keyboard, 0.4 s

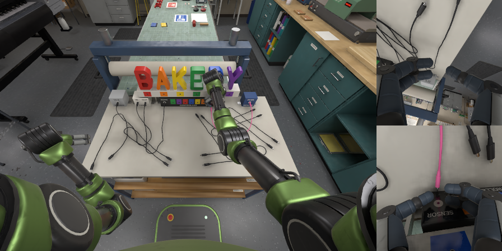R 155 681 632, -15 98 10, -98 -14 -10, 17, tips 0 -18 130, 12 17 131, -12 17 131. L -487 586 317, 12 87 48, -98 19 -10, 21, tips 0 20 130, 12 -18 131, -12 -18 131. Base. Head 0 55. Camera 717, 0 82 57, 100 0 0

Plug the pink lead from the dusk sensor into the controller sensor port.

R> a4 f5 s26 k2 e9 l6 z12 thumb 0 -6 0 index 0 6 0 middle 0 6 0 L> x1
